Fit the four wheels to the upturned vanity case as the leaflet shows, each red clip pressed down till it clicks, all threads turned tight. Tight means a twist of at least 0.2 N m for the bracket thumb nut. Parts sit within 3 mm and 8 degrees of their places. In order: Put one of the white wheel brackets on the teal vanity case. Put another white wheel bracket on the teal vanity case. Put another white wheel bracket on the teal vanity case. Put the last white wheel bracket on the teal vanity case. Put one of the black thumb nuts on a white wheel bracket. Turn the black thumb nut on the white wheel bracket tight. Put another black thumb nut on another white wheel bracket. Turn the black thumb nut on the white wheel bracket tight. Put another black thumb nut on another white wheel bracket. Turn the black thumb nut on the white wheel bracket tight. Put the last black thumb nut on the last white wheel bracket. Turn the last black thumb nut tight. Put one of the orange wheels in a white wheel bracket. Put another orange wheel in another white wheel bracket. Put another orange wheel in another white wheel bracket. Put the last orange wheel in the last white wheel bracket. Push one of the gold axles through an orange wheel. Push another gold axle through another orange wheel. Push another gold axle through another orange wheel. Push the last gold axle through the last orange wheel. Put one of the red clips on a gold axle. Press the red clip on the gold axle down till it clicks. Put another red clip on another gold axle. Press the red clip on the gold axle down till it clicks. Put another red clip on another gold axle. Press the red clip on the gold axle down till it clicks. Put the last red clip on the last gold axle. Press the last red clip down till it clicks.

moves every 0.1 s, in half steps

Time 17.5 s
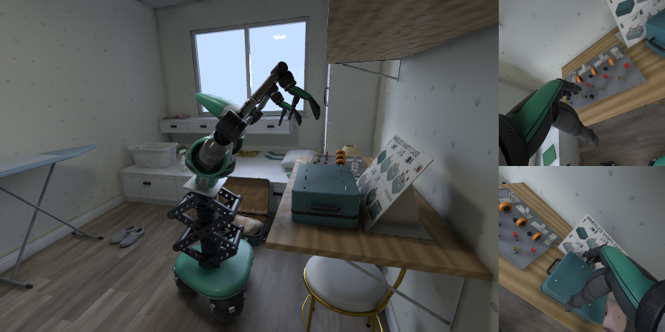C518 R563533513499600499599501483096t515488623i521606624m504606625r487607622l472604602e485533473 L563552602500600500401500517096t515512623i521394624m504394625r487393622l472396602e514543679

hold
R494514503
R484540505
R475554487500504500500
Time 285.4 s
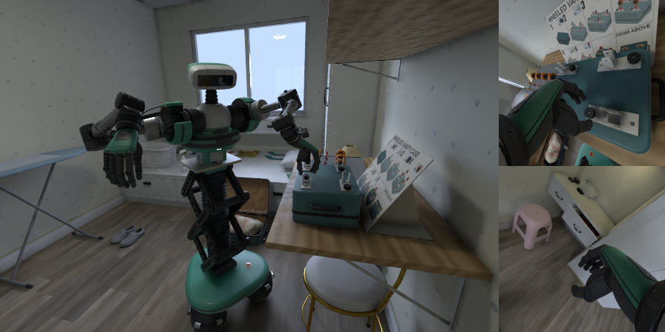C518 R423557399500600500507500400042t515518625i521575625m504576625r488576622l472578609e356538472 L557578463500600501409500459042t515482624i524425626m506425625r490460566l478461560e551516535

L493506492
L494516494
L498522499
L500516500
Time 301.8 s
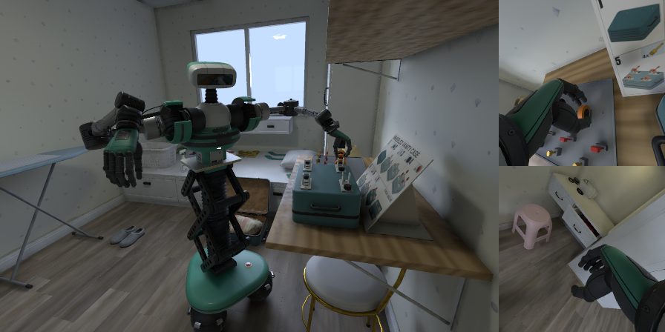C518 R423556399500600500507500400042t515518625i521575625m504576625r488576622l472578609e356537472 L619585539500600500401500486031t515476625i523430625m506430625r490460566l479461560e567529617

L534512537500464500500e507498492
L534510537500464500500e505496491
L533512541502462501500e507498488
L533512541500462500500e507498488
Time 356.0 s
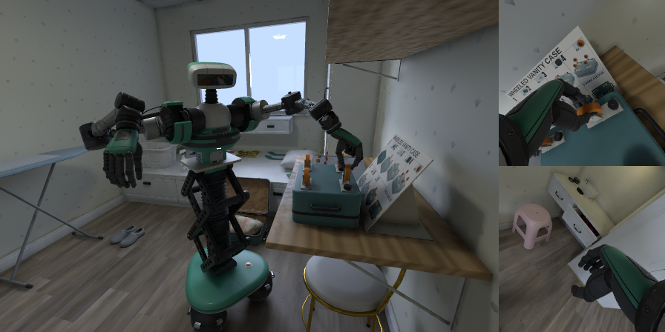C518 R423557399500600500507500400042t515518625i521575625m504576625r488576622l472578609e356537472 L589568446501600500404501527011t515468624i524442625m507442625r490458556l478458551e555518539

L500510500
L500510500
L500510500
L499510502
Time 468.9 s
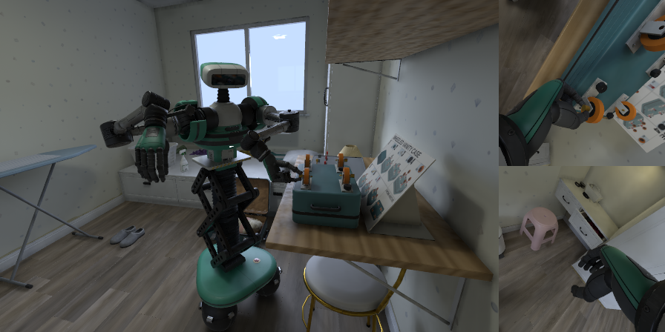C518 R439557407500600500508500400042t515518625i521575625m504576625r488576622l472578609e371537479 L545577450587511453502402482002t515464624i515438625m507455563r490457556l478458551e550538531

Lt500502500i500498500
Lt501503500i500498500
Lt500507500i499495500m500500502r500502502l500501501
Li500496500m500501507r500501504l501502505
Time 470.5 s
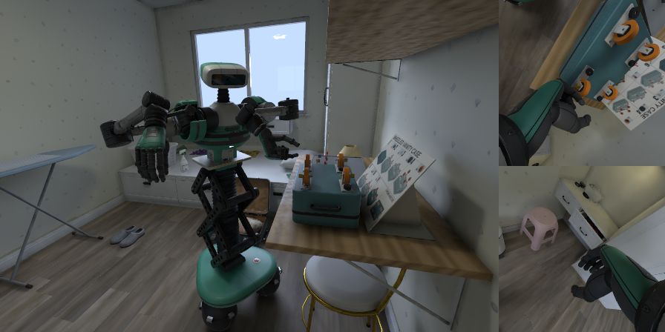C518 R439557407500600500508500400042t515518625i521575625m504576625r488576622l472578609e371537479 L541553451588511453502402482012t515472624i515434625m506456574r490460566l479461559e549525531

L500496500
hold
hold
hold
hold
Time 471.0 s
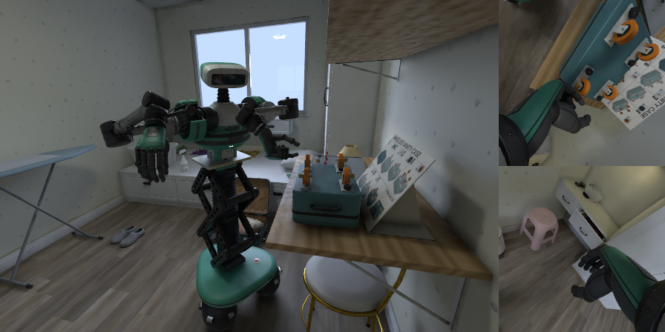C518 R439557407500600500508500400042t515518625i521575625m504576625r488576622l472578609e371537479 L542553450588511453502402482012t515472624i515434625m506456574r490460566l479461559e549524531

B496502509
B489506525
B482510543
B476513554
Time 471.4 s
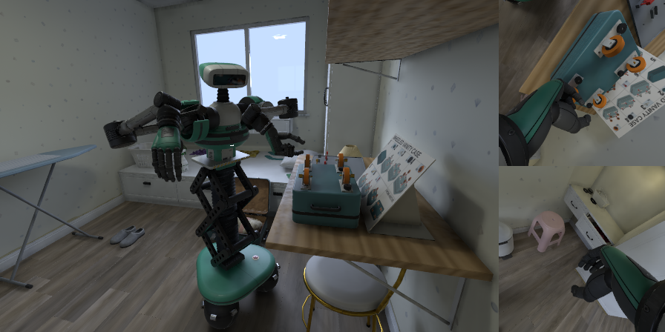C518 R452557410500600500517500402042t515518625i521575625m504576625r488576622l472578609e377537477 L550553463592511461504402482012t515472624i515434625m506456574r490460566l479461559e550524541

B474514559
B475513556
B480510547
B487506531
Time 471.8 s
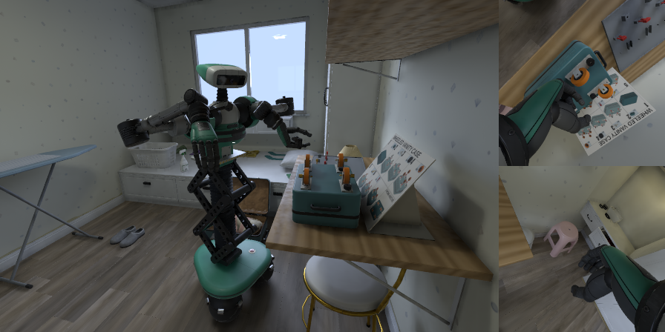C518 R474556423500600500532500405042t515518625i521575625m504576625r488576622l472578609e390536475 L563553490596511476507402484012t515472624i515434625m506456574r490460566l479461559e550524567

hold
hold
hold
hold
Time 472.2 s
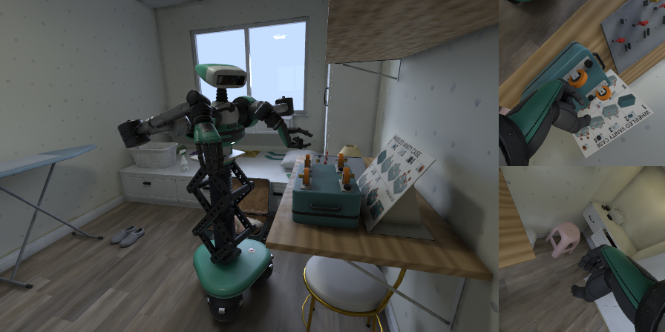C518 R475557422500600500533500406042t515518625i521575625m504576625r488576622l472578609e391537475 L563553490597511477507402483012t515472624i515434625m506456574r490460566l479461559e550524570

hold
hold
hold
hold
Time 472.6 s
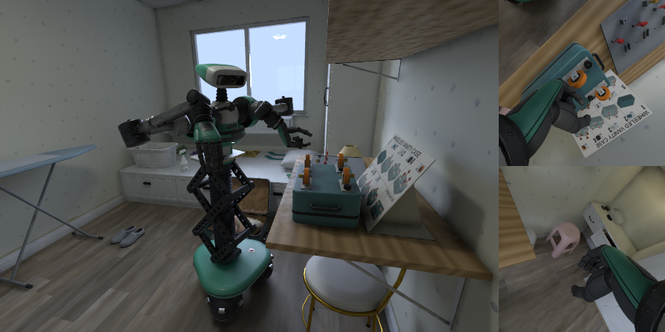C518 R475556422500600500533500406042t515518625i521575625m504576625r488576622l472578609e391536475 L563553491597511477507402483012t515472624i515434625m506456574r490460566l479461559e550524570

L504502497t500502500i500499500
L525504496499498502500
L547508498497496505500
L560514519491490513500
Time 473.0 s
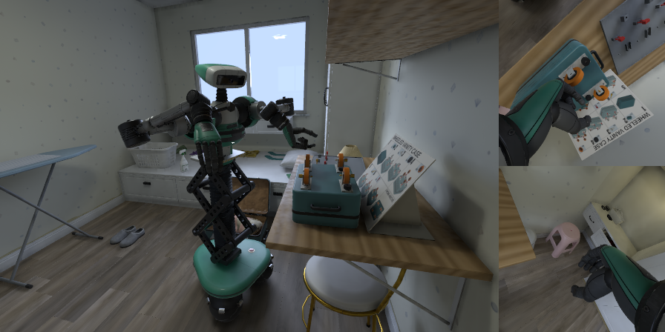C518 R475557422500600500533500406042t515518625i521575625m504576625r488576622l472578609e391537475 L570555490597513479510402485014t515474624i515433625m506456575r490460566l479461559e551525571

L566520543485486519500
L559522555482484524500
L549520561481482526500
L542518561482480524500
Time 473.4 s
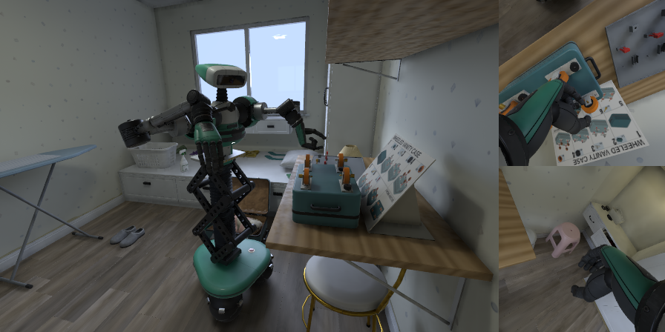C518 R475557422500600500533500406042t515518625i521575625m504576625r488576622l472578609e391537475 L581559501595527487527404499015t515474624i515433625m506456575r490460566l479461559e562529583

L539520562482480524500
L536520563481480526500
L535518565483480527500e531518576
L534518567484480525500
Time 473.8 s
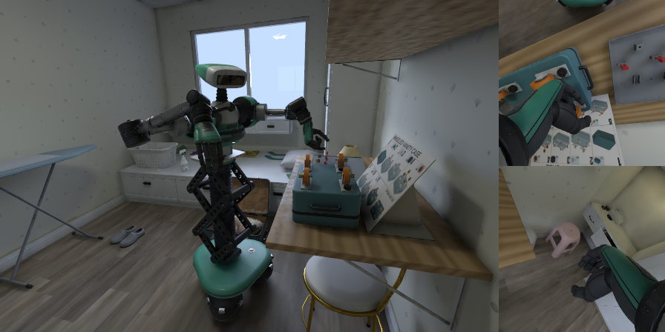C518 R475557422500600500533500406042t515518625i521575625m504576625r488576622l472578609e391537475 L588565515590544496544412517015t515474624i515433625m506456575r490460566l479461559e569534599

L533518568482480524500
L531520569481482526500
L531520569481482526500
L531520569484480525500
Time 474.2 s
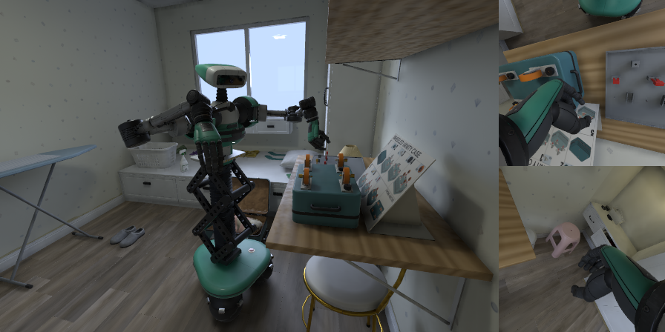C518 R475557422500600500533500406042t515518625i521575625m504576625r488576622l472578609e391537475 L595570530579561500557426536015t515474624i515433625m506456575r490460566l479461559e573539617

L528522570484480525500
L525522571481482526500
L525520571481482526500
L524520572484480525500e485506581
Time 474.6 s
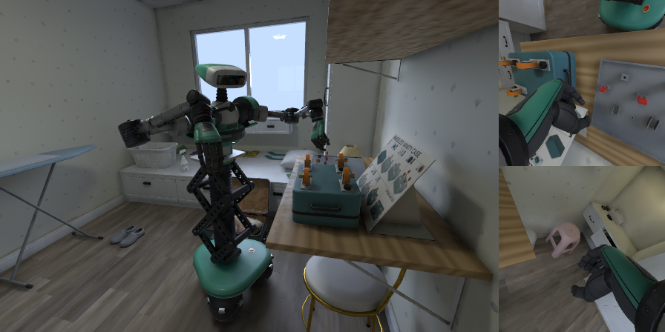C518 R475557422500600500533500406042t515518625i521575625m504576625r488576622l472578609e391537475 L600575545566575501563444553015t515474624i515433625m506456575r490460566l479461559e572544635

L523522572484480525500e481502581
L520522572481482526500
L519524574481482526500
L517522573482482524500
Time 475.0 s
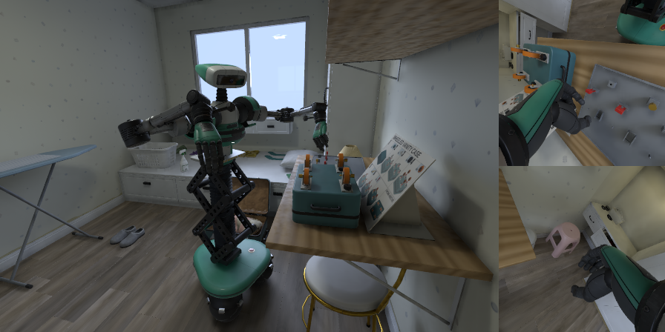C518 R475557422500600500533500406042t515518625i521575625m504576625r488576622l472578609e391536475 L604581563547588498563468571015t515474624i515433625m506456575r490460566l479461559e566544652

L515524572484482525500
L510524574483482527500
L507526575483482527500
L501528578482482524500
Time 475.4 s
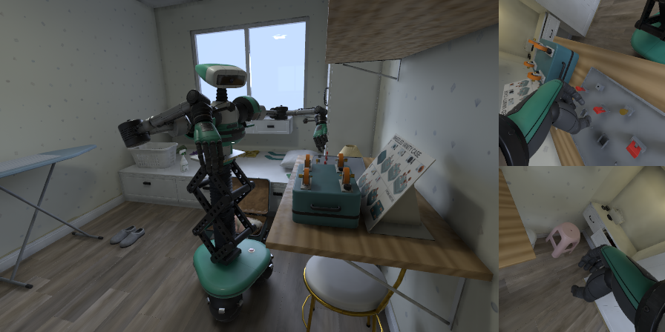C518 R475557422500600500533500406042t515518625i521575625m504576625r488576622l472578609e391536475 L606587579530595491556490582015t515474624i515433625m506456575r490460566l479461559e559542667

L494530579486486522500
L484526567491492513500
L480520546496496507500
L486510522
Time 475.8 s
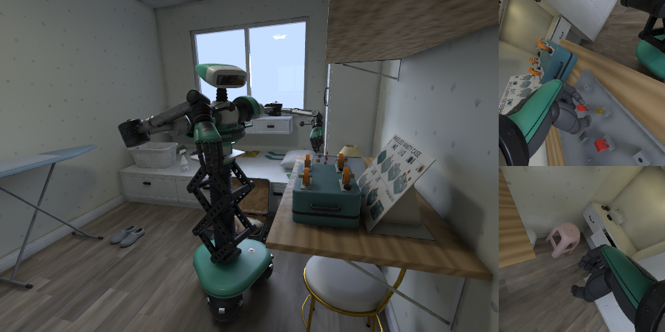C518 R475556422500600500533500406042t515518625i521575625m504576625r488576622l472578609e391536475 L602592592522597487551500586015t515474624i515433625m506456575r490460566l479461559e550535677

hold
L500500500
hold
hold
hold
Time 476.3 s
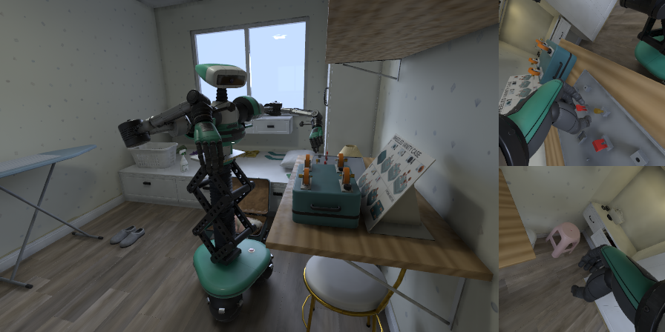C518 R475557422500600500533500406042t515518625i521575625m504576625r488576622l472578609e391536475 L602593592522597487552500586015t515474624i515433625m506456575r490460566l479461559e550534677

hold
L499514497500498500500
L498530495
L501544494498498499500
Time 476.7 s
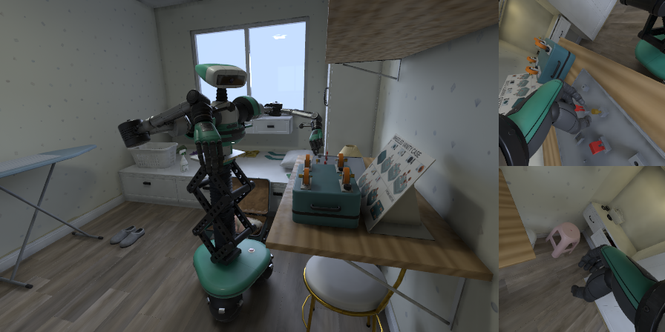C518 R475557422500600500533500406042t515518625i521575625m504576625r488576622l472578609e391536475 L602596592522597487551500586015t515474624i515433625m506456575r490460566l479461559e550535677

L505550496
L505544498
L505530498
L501514498
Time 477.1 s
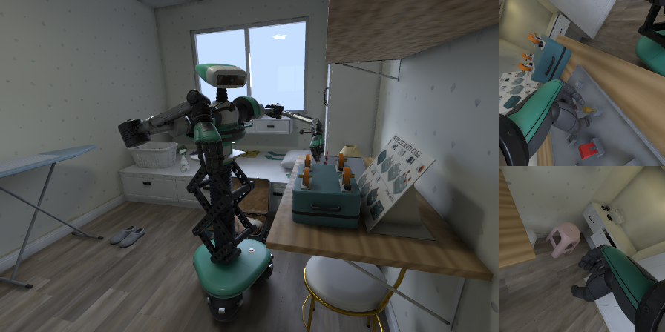C518 R475557422500600500533500406042t515518625i521575625m504576625r488576622l472578609e391536475 L603605591523596487550500586015t515474624i515433625m506456575r490460566l479461559e551538676

hold
L499500502
Lt500498500i500502500
Lt500496500i500504500
Li500504500
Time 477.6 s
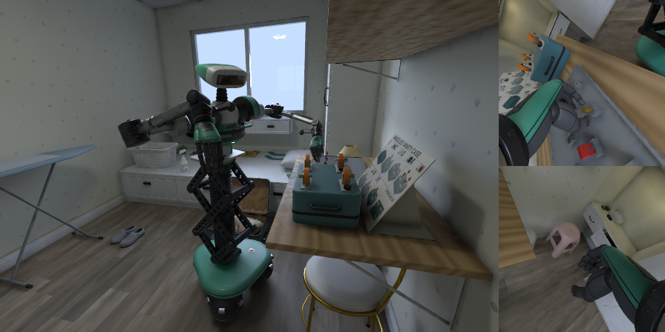C518 R475557422500600500533500406042t515518625i521575625m504576625r488576622l472578609e391536475 L603605591523596487550500586012t515472624i515434625m506456575r490460566l479461559e551538676

Lt500497500i500504500
Lt500497500i500504500
Li500505500
Lt499497500i500505500
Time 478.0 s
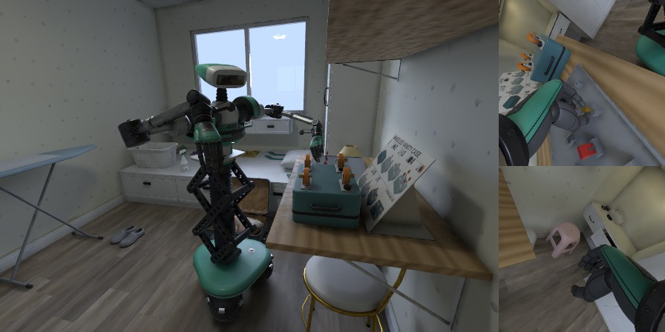C518 R475557422500600500533500406042t515518625i521575625m504576625r488576622l472578609e391536475 L603605591523596487550500586006t515468624i516440625m506456575r490460566l479461559e551538676

Lt500497500i501505500
Lt500499501i500501500
Lt501496499i501505498m500500499r500500499
Lt501491497i502510496m500500497r500500497l500500498
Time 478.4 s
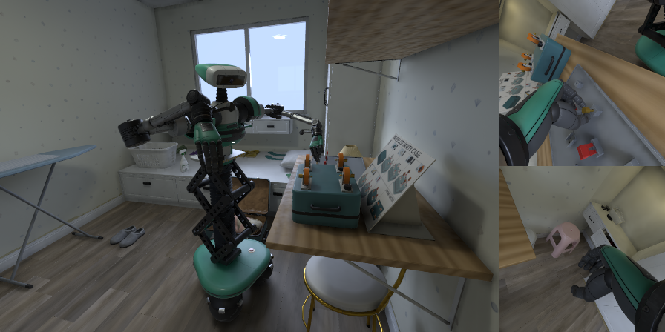C518 R475557422500600500533500406042t515518625i521575625m504576625r488576622l472578609e391536475 L603605591523596487550500586004t515468625i516441626m506456575r490460566l479461559e551538676

Lt501486495i502514495
Lm500500497r500500497l501500497
Lm500500497r500500497
Li502514495m500500497r500500497l501499498
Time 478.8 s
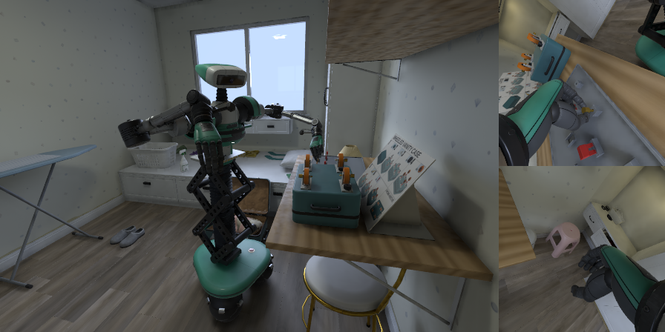C518 R475557422500600500533500406042t515518625i521575625m504576625r488576622l472578609e391536475 L603606591523596487550500586002t516466624i516443625m506456571r490460563l479461557e551538676

Lm500500497r500500497l500500498
hold
L500496500m500500497r500499497l500500498
L500474500
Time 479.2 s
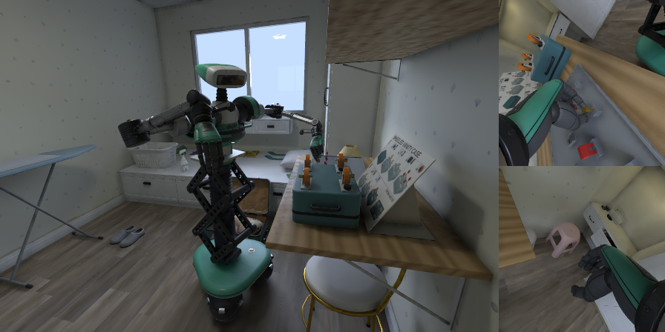C518 R475557422500600500533500406042t515518625i521575625m504576625r488576622l472578609e391536475 L603605591523596487550500586002t515466624i516443625m506456567r490460559l479460554e551538676

L500448500m500500497r500499498l500499498
L496426498502502496500
L494412494502504492500m500500497r500499498
L490400490503506486500m500499498l500499499
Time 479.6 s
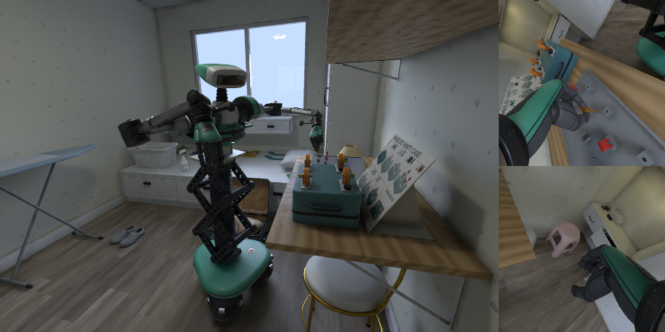C518 R475557422500600500533500406042t515518625i521575625m504576625r488576622l472578609e391536475 L603588590527596487552497586002t515467624i516443625m507456564r490459557l478459552e550534677

L485396482503508479500
L478398474504510472500r500498499
L473402467504512468500
L468406458505512466500
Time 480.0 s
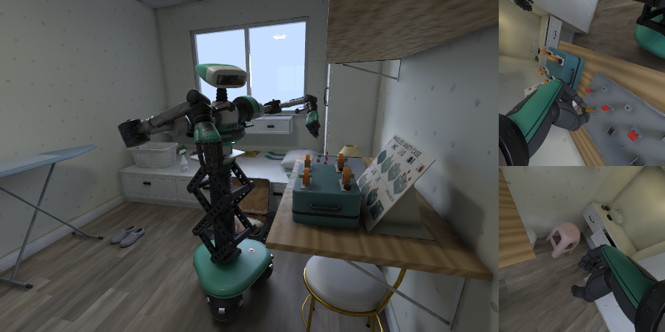C518 R475557422500600500533500406042t515518625i521575625m504576625r488576622l472578609e391536475 L598565584546588487556483581003t515467624i516443625m507455563r490457556l478458551e549531678

L463410450505512466500
L460418444505512466500e537510466
L457424438502514467500e543510451
L453430431502514467500
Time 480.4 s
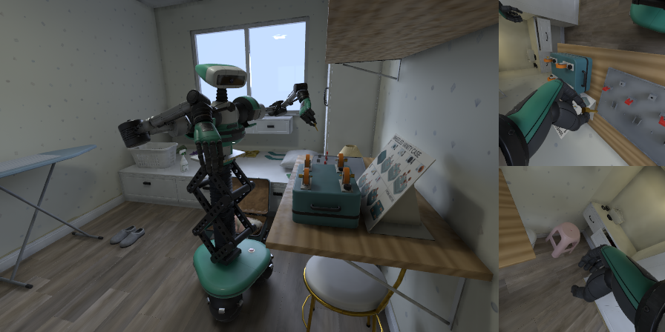C518 R475557422500600500533500406042t515518625i521575625m504576625r488576622l472578609e391537475 L590547571565574484558466574003t515466624i516443625m507455563r490457556l478458551e556534671

L449440427504512468500
L447448421504512468500
L445458417502512467500
L442468414503512465500
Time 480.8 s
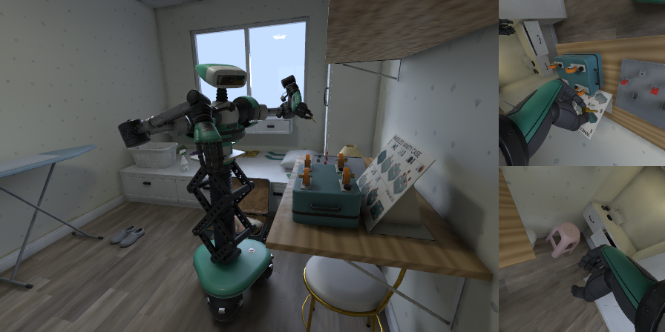C518 R475557422500600500533500406042t515518625i521575625m504576625r488576622l472578609e391536475 L578536553580556479553450568003t515466624i516443625m507455563r490457556l478458551e568535651

L440476413505514466500
L440486410504514468500e522478393
L440498410502512467500
L440512410502514467500
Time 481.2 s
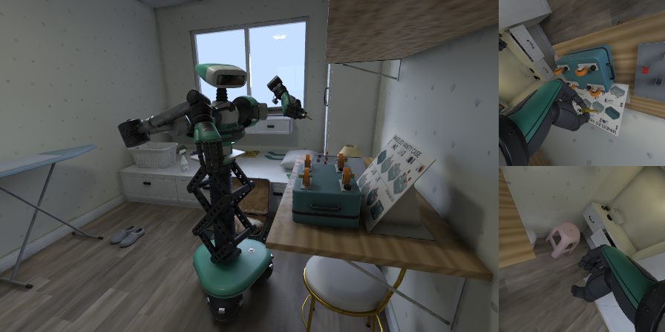C518 R475556422500600500533500406042t515518625i521575625m504576625r488576622l472578609e391536475 L567533535589538474546436562003t515466624i516443625m507455563r490457556l478458551e573531627

L439526412504514468500
L443542417504514468500
L447556421504514468500
L452570428504514468500
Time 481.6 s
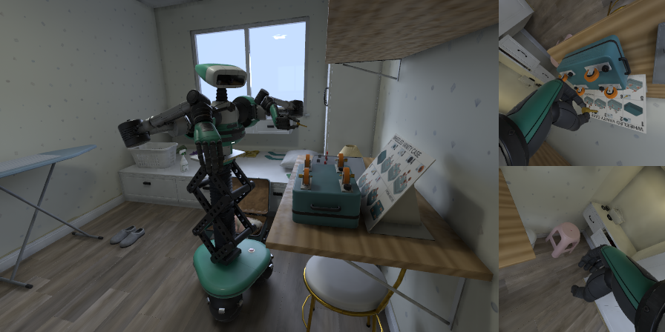C518 R475557422500600500533500406042t515518625i521575625m504576625r488576622l472578609e391536475 L553542514593513464532423555003t515466624i516443625m507455563r490457556l478458551e571531606

L459584437504514468500
L468596451504514468500
L475604462504512468500
L483608473504512475500e485532469
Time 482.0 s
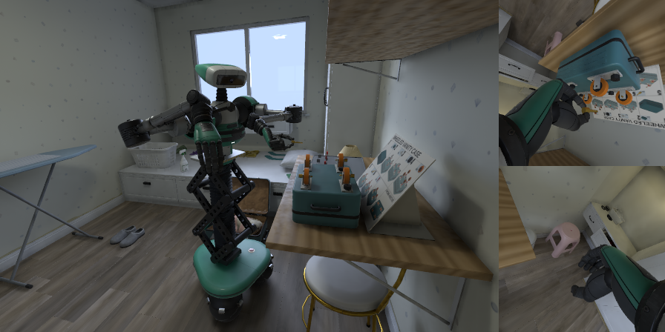C518 R475557422500600500533500406042t515518625i521575625m504576625r488576622l472578609e391536475 L546562504589491456517415550002t515466624i516443625m507455563r490457556l478458551e567536593

L491606484502508483500e488534480
L497586494503506490500
L498562499
L500534500
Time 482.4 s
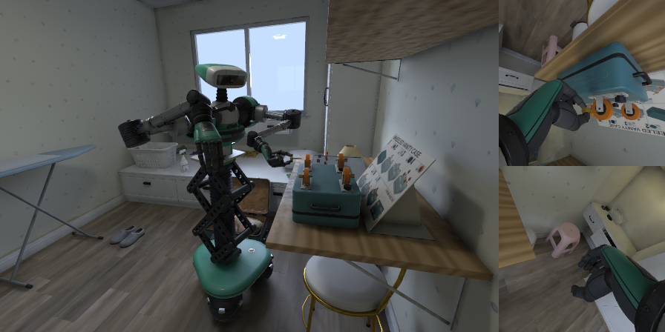C518 R475557422500600500533500406042t515518625i521575625m504576625r488576622l472578609e391537475 L545578502587486453513413548002t515466624i516443625m507455563r490457556l478458551e565543590

L499512502500500500500
hold
hold
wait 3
L503500499
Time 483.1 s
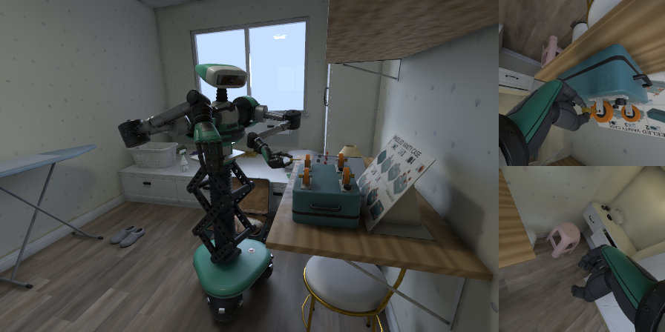C518 R475557422500600500533500406042t515518625i521575625m504576625r488576622l472578609e391537475 L545579502587486453512414549002t515466624i516443625m507455563r490457556l478458551e565544590

L506500494
L508500493500502500500
L508500493
L511500497
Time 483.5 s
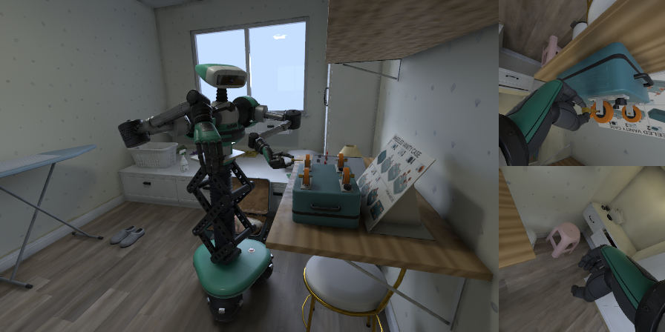C518 R475557422500600500533500406042t515518625i521575625m504576625r488576622l472578609e391537475 L547579501587486452513413548002t515466624i516443625m507455563r490457556l478458551e565543590

L511500497
L508500498
L504500497
L505498496
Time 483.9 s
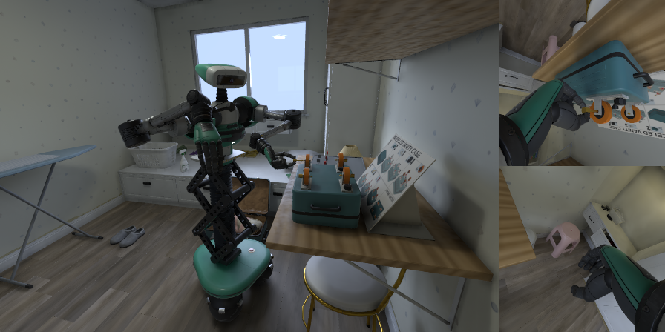C518 R475557422500600500533500406042t515518625i521575625m504576625r488576622l472578609e391537475 L549579500587486452513414549002t515466624i516443625m507455563r490457556l478458551e565543591

L505498496
hold
L503500499
Lt502487496i502513496
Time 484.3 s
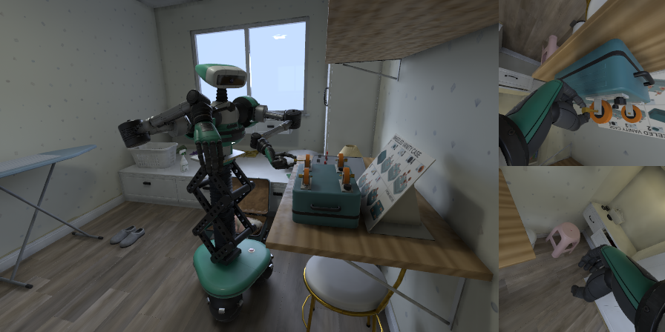C518 R475557422500600500533500406042t515518625i521575625m504576625r488576622l472578609e391537475 L549579500587486452513414548002t515466624i516443625m507455563r490457556l478458551e565543591

hold
hold
hold
L502498501
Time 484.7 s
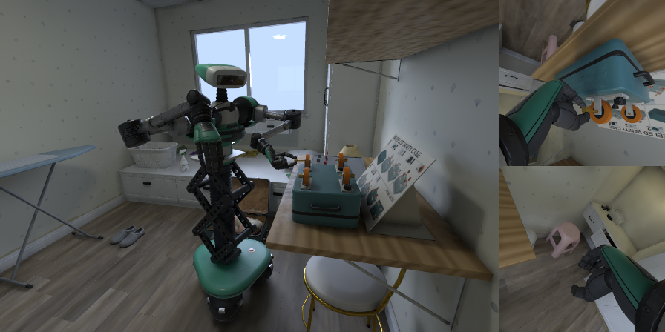C518 R475557422500600500533500406042t515518625i521575625m504576625r488576622l472578609e391537475 L550579500587486452513413548002t516466624i516443626m507455563r490457556l478458551e565543591

L506498501
L510498499
L511500497
L511500497
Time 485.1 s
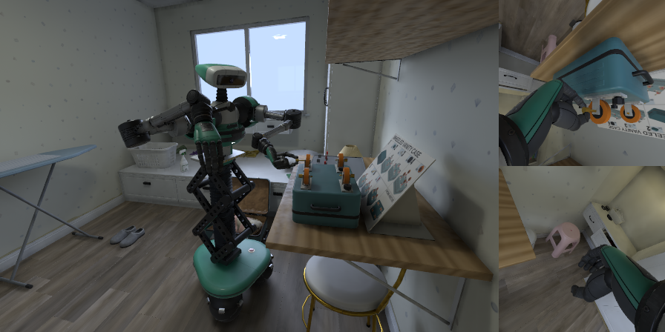C518 R475557422500600500533500406042t515518625i521575625m504576625r488576622l472578609e391537475 L551579499587486452513413548002t516466624i516443626m507455563r490457556l478458551e566543592

L511500497
L511498497
L511498497
L511498497
